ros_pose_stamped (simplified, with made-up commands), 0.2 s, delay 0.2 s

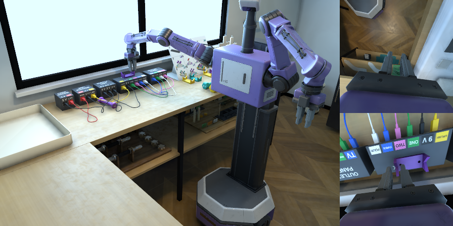R 235 -819 132, 0 0 -100, 100 1 0, 25. L 330 486 276, 0 0 -100, 0 100 0, 24. Base. Camera 1337 915 801, -57 -69 -45, -77 64 0
right_pose: {position: {x: 0.2354, y: -0.8191, z: 0.1322}, orientation: {x: -0.705, y: -0.709, z: -0.001, w: 0.000}}
right_gripper: {position: 0.0247}
left_pose: {position: {x: 0.3298, y: 0.4862, z: 0.2763}, orientation: {x: -0.001, y: -1.000, z: 0.001, w: 0.002}}
left_gripper: {position: 0.0237}
base: {forward: 0.0000, left: 0.0000, turn_left: 0.000}

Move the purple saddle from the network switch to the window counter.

right_pose: {position: {x: 0.2360, y: -0.8195, z: 0.1101}, orientation: {x: -0.705, y: -0.709, z: -0.001, w: -0.001}}
left_pose: {position: {x: 0.3300, y: 0.4862, z: 0.2765}, orientation: {x: -0.001, y: -1.000, z: 0.001, w: 0.002}}
